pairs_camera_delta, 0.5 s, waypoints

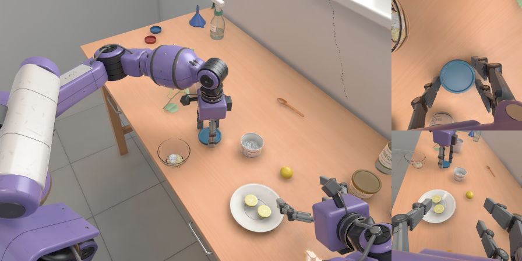R 253 158 753, -22 -14 96, 96 -21 19, 105. L 47 10 1064, 0 67 74, -10 -74 67, 75. Camera 818, 0 -67 -74

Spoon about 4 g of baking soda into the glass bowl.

R: position x=+0 y=+0 z=+0 | L: position x=-1 y=+2 z=+2 rotation rx=+0.2 ry=+0.0 rz=+0.0 grip=+21
